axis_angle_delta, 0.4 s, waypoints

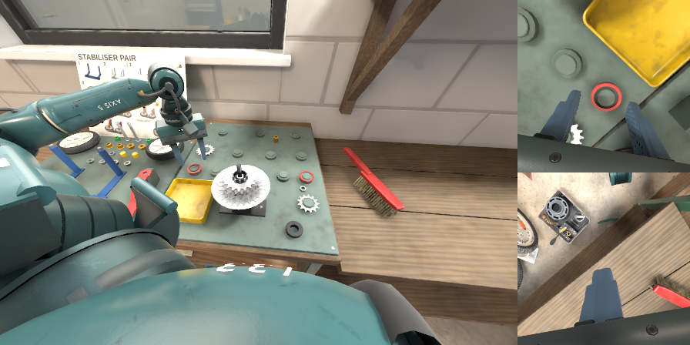R 361 -268 194, 0 0 -100, 0 100 0, 0. L 316 420 63, -1 0 -100, -83 55 1, 54. Base. Head 33 45. Camera 97 45 391, 59 39 -71, 55 -84 0

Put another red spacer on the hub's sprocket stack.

right position: 0.0 0.0 0.0
left position: 0.0 1.1 -3.8; rotation: 0.80 -0.58 -0.19 0.3
base: 0.0 0.0 0.0
head: -0.1 0.0
